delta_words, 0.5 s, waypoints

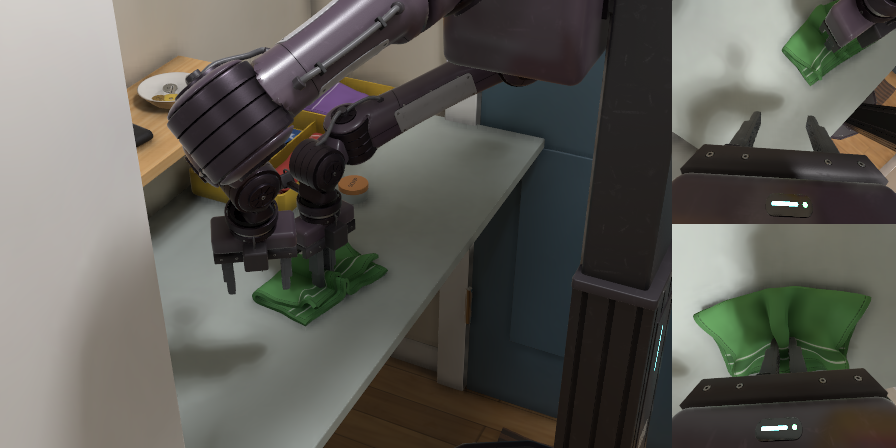R -53 977 1316, 0 100 0, 69 0 72, 12. L -137 852 1140, -3 97 26, 99 0 11, 65. Base. Camera 995, -2 55 83, 100 3 0

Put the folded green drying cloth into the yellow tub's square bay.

R right 2 up 143 tipaway 0 close 3 L right 0 B500500500
